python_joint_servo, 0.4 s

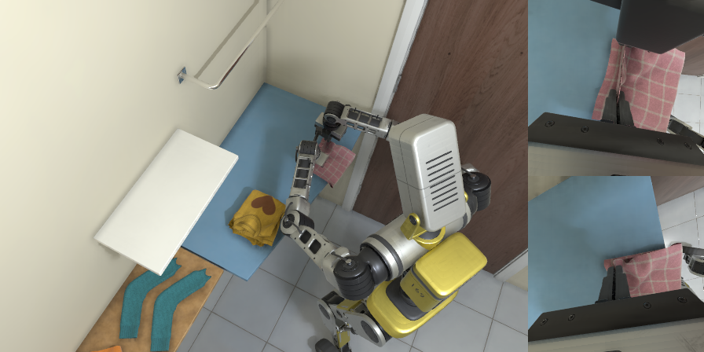R joints 64 17 -62 58 50 -90 -76, 587 -170 46, 12 -11 -99, -94 -35 -7, 2. L joints 56 0 -60 58 53 -66 -24, 552 -84 27, 22 -42 -88, -93 -35 -6, 2. Torso joints 416. Base. Camera -137 633 1554, 42 -29 -86, -57 -82 0
right.servo_j([1.119, 0.305, -1.088, 1.013, 0.878, -1.569, -1.332])
right.gripper.move(0.002)
left.servo_j([0.971, -0.002, -1.041, 1.013, 0.930, -1.156, -0.425])
left.gripper.move(0.002)
torso.move(0.416)
base.move(0.000, 0.000, 0.000)

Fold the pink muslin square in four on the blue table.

right.servo_j([1.111, 0.275, -1.091, 0.947, 0.862, -1.507, -1.351])
right.gripper.move(0.000)
left.servo_j([0.975, -0.011, -1.029, 0.981, 0.952, -1.158, -0.448])
left.gripper.move(0.000)
